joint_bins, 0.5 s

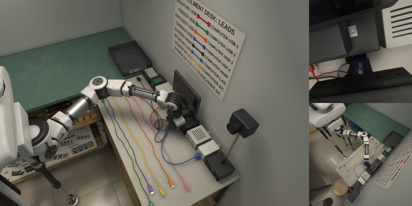R joints -37 95 88 85 -86 -86 -49, 854 -61 31, 18 0 -98, 0 -100 0, 14. Torso joints 540. Base. Camera 444 -601 976, 30 59 -75, 89 -45 1

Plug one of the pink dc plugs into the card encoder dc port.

127 131 129 129 124 128 128 67 128 128 128 128
